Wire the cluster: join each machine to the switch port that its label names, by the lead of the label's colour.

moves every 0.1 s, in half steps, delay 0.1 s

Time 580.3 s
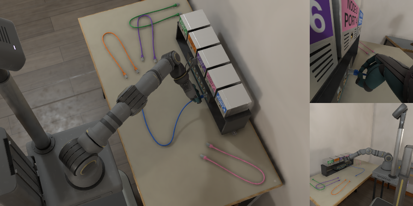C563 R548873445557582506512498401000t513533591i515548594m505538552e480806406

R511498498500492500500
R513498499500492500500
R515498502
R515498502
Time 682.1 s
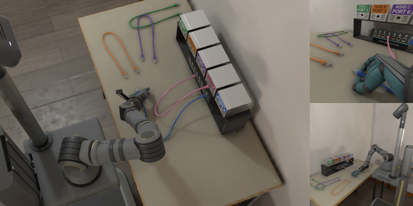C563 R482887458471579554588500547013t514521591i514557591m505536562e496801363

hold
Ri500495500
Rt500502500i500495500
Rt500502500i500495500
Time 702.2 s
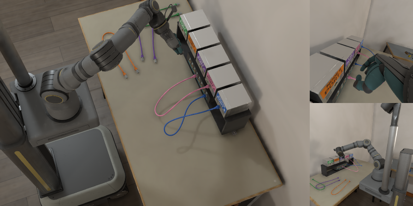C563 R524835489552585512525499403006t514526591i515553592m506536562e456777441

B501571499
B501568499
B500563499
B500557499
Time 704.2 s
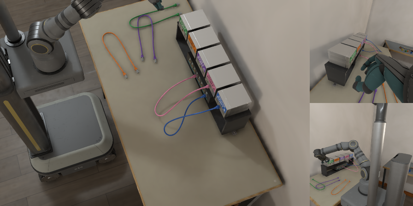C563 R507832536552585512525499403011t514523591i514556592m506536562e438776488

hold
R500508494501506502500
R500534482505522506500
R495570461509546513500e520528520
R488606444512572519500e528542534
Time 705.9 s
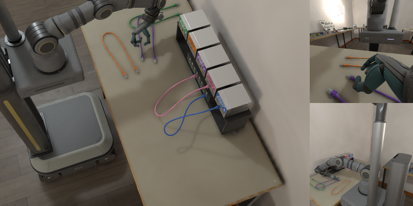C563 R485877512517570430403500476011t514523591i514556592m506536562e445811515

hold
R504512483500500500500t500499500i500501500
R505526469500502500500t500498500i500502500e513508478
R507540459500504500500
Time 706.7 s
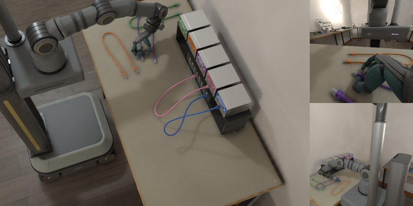C563 R487886504515569430402500478013t514521591i514558592m506536562e448815510

hold
hold
hold
Rt500505500i500494500
hold
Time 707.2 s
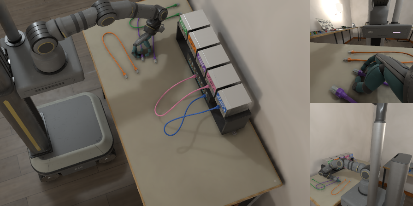C563 R487887504516569430402500478013t514521591i514558592m506536562e448816510

Ri501494500
Ri501494500
Rt500501500i500496500
Rt500502499i500500499
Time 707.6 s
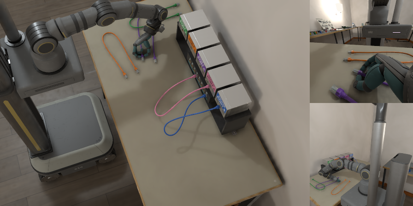C563 R487887504516569430402500478004t514526591i515550592m506536562e448816510

Rt500501500
Rt501509495i502488493m500500499
Rt503520487i505478485m500500497
Rt505526480i507474478
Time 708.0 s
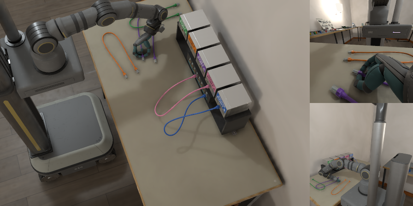C563 R487887504516569430402500478002t514527590i515549591m506536561e448816510

R500496500t505527480m500500497
R502492499t504528479i507474477m500500497
R502482499
R500474497t504527478i507473476m500500497
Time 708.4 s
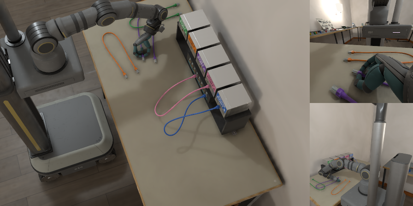C563 R487886504516569430402500478002t515528591i515549592m506536558e448815510

R499474498
hold
Ri507473475m500500498
hold
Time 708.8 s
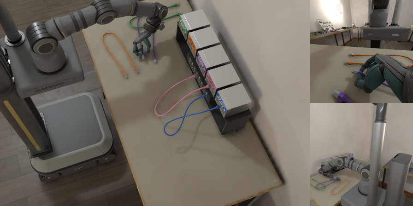C563 R487883504516569430402500478001t515529591i515549592m506536555e448812510

hold
R494486500500490500500m500501499
R489472502500480500500
R477450504500464500500
R468436507500450500500
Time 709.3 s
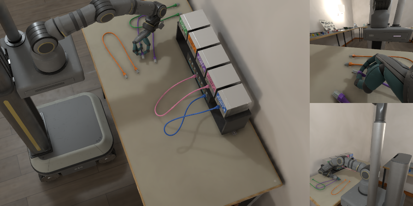C563 R486880504521569431404500471002t515529591i515549592m506537553e446804510

R461416510501436502500
R460402512501426502500
R461394513501420502500
R465392515501420502500
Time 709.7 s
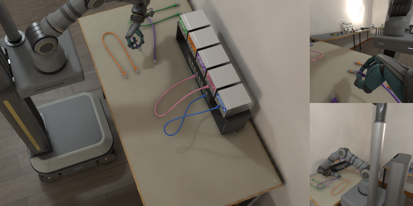C563 R480866507545570445422500437002t515529591i515549592m506537553e434781509

R471390515500420503500
R478388517498420501500
R488386516498418501500
R499382514498420501500
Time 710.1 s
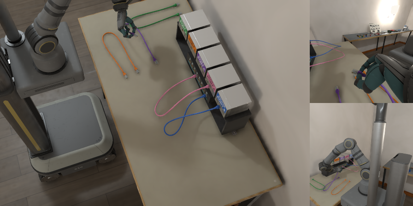C563 R476846511566570473462500408002t515529591i515549592m506537553e415762500

R518378508498420501500
R537374502500424503500
R562380488500432503500
R582390478500444503500
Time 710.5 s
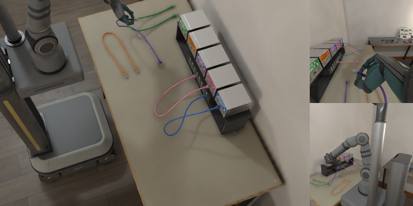C563 R480825514570571506509500400002t515529591i515549592m506537553e393755487

R593412466500460500500
R591432465500476500500
R577454467500488500500
R560470474500494500500
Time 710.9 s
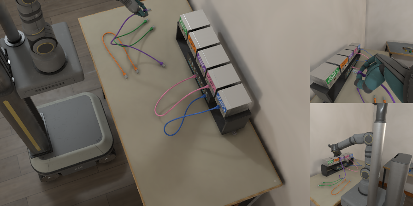C563 R494810509566572522532500405002t515529591i515549592m506537553e391754484

R535484485
R516494491
hold
R502500499
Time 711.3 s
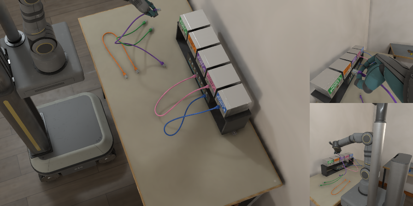C563 R500807507565572523534500406002t515529591i515549592m506537553e393754484

hold
hold
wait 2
R503502500
hold
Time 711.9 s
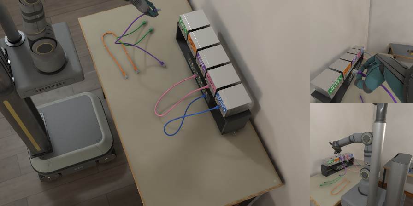C563 R500808507566572523534500406002t515529591i515549592m506537553e393754484

hold
hold
hold
B500497500
B500488500
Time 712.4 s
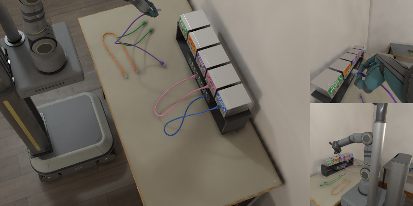C563 R501808507566572523534500406002t515529591i515549592m506537553e393754484

B500475500
B500461500
B500449501
B500440501
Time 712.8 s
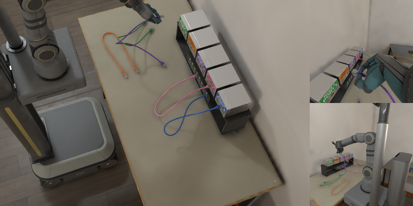C563 R505808494566572523534500406002t515529591i515549592m506537553e398754471

B500435501
B500433501
B500433501
B500437500
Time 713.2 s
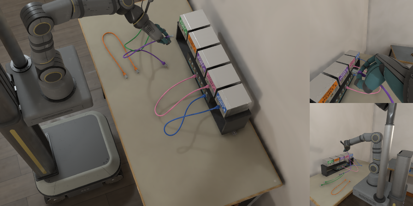C563 R514808469565572524534500406002t515529591i515549592m506537553e407754446

B500443500
B500453501
B500465501
B500479500
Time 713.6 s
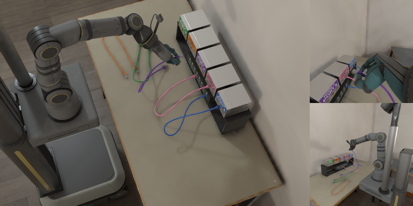C563 R522808450565572524534500406002t515529591i515549592m506537553e414754427

hold
hold
R498498504
hold
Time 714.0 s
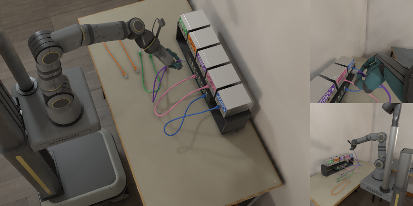C563 R522808449565572524534500406002t515529591i515549592m506537553e414754425

hold
R502500499
hold
hold
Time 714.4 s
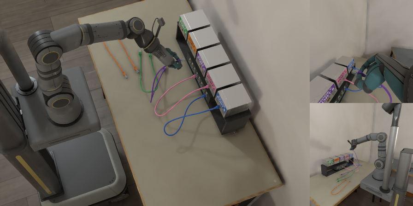C563 R522808448565572524534500406002t515529591i515549592m506537553e414754425

hold
R483502496
R465508494
R437514489502502499500
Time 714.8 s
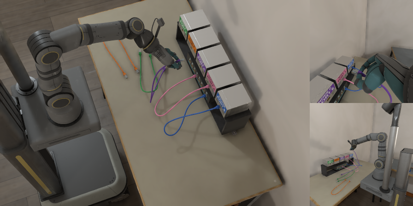C563 R519808448565572524534500406002t515529591i515549592m506537553e412754425

R417522491500502497500
R406540503502502496500
R414560523500498494500
R459580550500496494500
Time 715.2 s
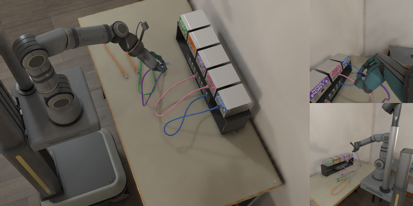C563 R504814448568570524533500406002t515529591i515549592m506537553e402755421

R513590566500492494500
R559602560503488495500
R580608539503484495500
R579614502503480492500
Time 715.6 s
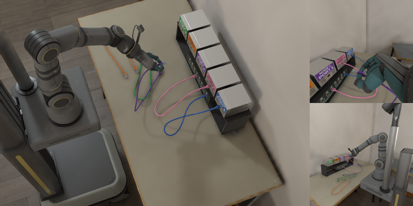C563 R510831458569567528539499408002t515529591i515549592m506537553e418755428

R573620473503478492500
R559626458503478492500
R553628461505480493500
R565618486506482492500
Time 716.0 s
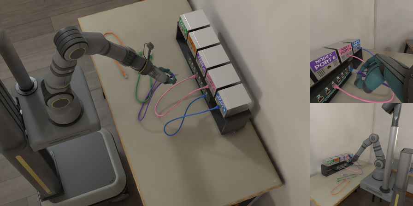C563 R521852454568563538550498413002t515529591i515549592m506537553e438761433

R585602508506486492500
R591586513
R585572503503496495500
R567552494503496492500
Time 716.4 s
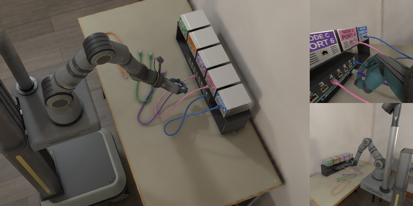C563 R535869456568559544555499417002t515529591i515549592m506537553e456775437

R551534495505492490500
R538518498505492490500
R527510500505494493500
R518504500502496496500
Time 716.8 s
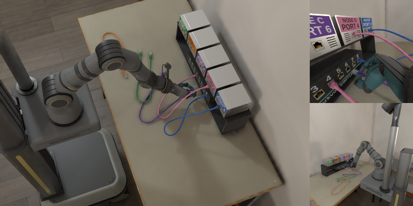C563 R543873456569554549559498419002t515529591i515549592m506537553e462782436

hold
hold
hold
R501498504502500499500
R505498509503502495500
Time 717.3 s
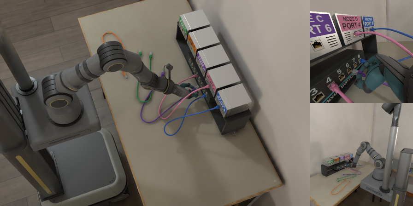C563 R544874456568554549560498420002t515529591i515549592m506537553e463782436

R509498511
R512498508
R512498505
R511498504
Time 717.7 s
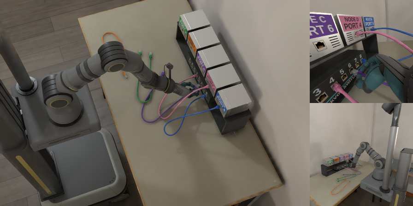C563 R545873458570551549559498419002t515529591i515549592m506537553e463784437

hold
hold
hold
R503500500
hold
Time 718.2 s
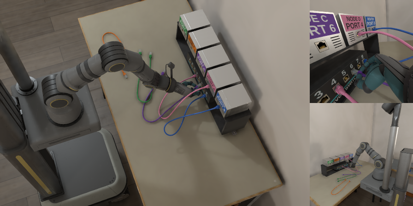C563 R546873458570551549559498419002t515529591i515549592m506537553e464784437

R504500502
hold
hold
R503498500
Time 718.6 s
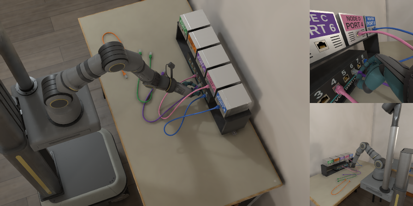C563 R546873458570551549559498419002t515529591i515549592m506537553e464784437

R503500500
hold
R502504499
R502504499
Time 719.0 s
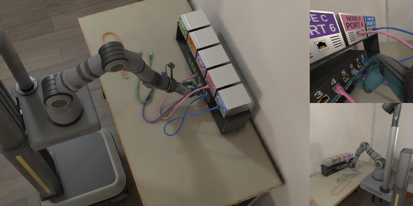C563 R546873458570551549559498419002t515529591i515549592m506537553e464784437

R503506497
R503504497
R503504497
R503502495
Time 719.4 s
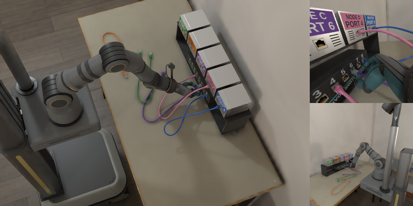C563 R547874458570551549559498419002t515529591i515549592m506537553e464785437

R505502493
hold
R503500495
hold
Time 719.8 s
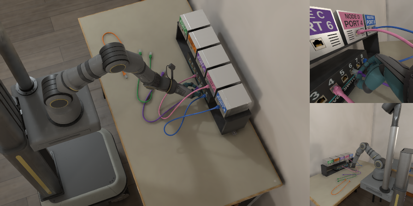C563 R547875457570551550559498419002t515529591i515549592m506537553e465785437

hold
hold
hold
R502500499500504506500t505526479i507473474
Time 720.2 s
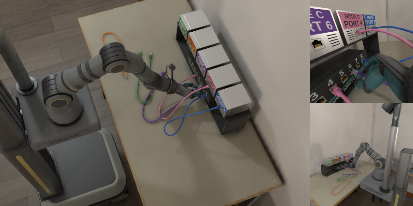C563 R547874457570551549559498419002t514529591i515549593m506537553e464785437

R500498500498510510500
R500496500495516515500
R500496500492518518500
R501496502490518519500
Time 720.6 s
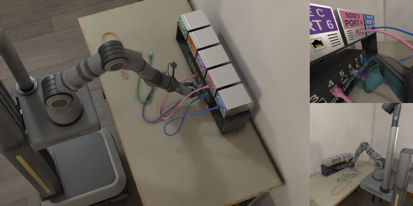C563 R547874457570558543553499415002t514529591i516549592m506537553e463783439

R500496503489518521500
R500496503490518519500
R500496503490518519500
R500496503492518515500
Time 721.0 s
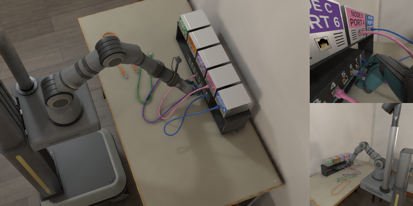C563 R547874457567568532543500410002t514529591i516549593m506537553e461782442

R500496503492516515500
R503496503493514514500
R503496503495512512500
R503496503498510510500
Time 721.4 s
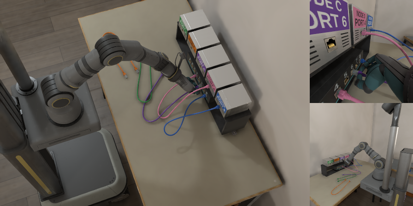C563 R547873458563574523535499406002t514529591i516549593m506537553e461783443

R503496503500510506500
R503498503500506503500
R501498502
hold
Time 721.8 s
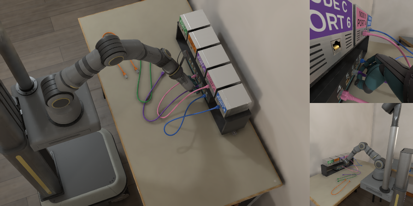C563 R547873458562576520531499405002t514529591i516549593m506537553e461784443

hold
R510500502500502500500
R517500504500504500500
R522500507
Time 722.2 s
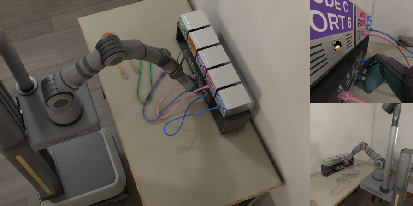C563 R548873459562576519530499405002t514529591i515549592m506537553e462784443

R522500507
R524498509
R519500507
hold
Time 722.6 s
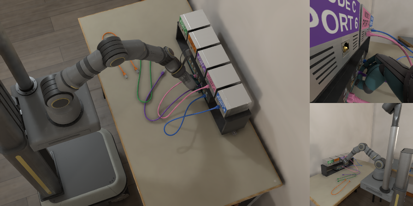C563 R549873459562576518529499404002t513529590i515549592m506537553e463786444

R517500504
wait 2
R511500504
R506500500
R502500499
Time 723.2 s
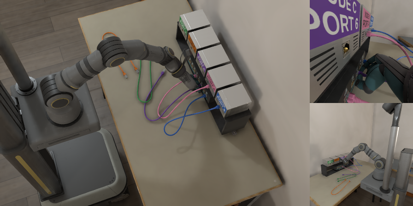C563 R549873459562576519529499404002t513529590i515549592m506537553e463786444

R499500498
R499500498
R499500498
hold
hold
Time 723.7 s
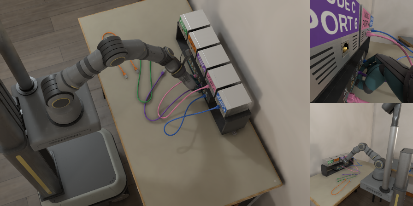C563 R549873459562576519530499405002t513529591i516549592m506537553e463785443

hold
R502500499t504521485i505478482
R503500497t501508496i501491495
R503498497t500499500i500501500
Rt500499500
R500490497t500498500i500503500
R495482497t501498500i500503500
R489472499t501495500i500506500m500500501
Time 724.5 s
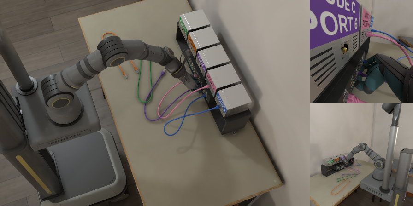C563 R549872459562576519530499405005t513526591i515551592m506537553e462785443

R481468503t501495500i499506500m500499505
R474464507t501497500i499504499m500499506
R464458508t501500500m500499506
R454450503m499500504
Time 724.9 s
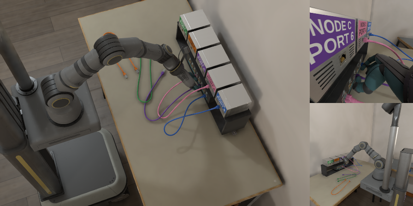C563 R546866460562576519530499405012t514522591i514557592m506536558e458779442

R449438497m499500503
R454416490
R463400488
R478422490
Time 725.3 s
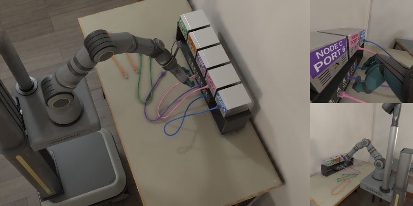C563 R538855459562576519530499405011t514522591i514557592m505536562e449769438

R489458494i500499500
R499490498
hold
hold
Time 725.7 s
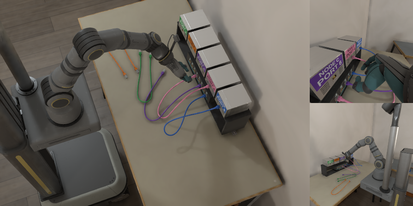C563 R535847458562576519530499405011t514522591i514556592m505536562e446766437

R497486500499498498500
R493468504497494497500
R482444510493486495500
R471434518491478492500
